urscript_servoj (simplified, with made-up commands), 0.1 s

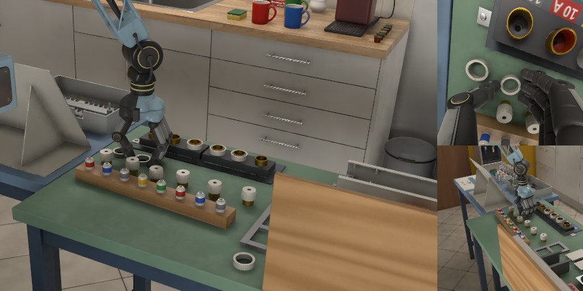R joints -26 73 -25 89 54 31 36, 748 91 24, 1 0 -100, 38 -93 0, 40, tips 0 -32 175, 30 29 177, 0 32 178, -30 29 177. Torso joints 784. Camera -410 -792 742, 79 45 -43, 51 -86 5
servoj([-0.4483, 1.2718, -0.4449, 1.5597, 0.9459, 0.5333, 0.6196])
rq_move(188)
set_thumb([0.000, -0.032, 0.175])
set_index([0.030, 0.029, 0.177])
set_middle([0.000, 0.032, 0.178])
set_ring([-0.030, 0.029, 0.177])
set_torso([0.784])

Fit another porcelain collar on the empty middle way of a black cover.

servoj([-0.4591, 1.2411, -0.4640, 1.5789, 0.9395, 0.5537, 0.5959])
rq_move(214)
set_thumb([0.000, -0.025, 0.173])
set_index([0.030, 0.027, 0.177])
set_middle([0.000, 0.025, 0.177])
set_ring([-0.030, 0.027, 0.177])
set_torso([0.783])
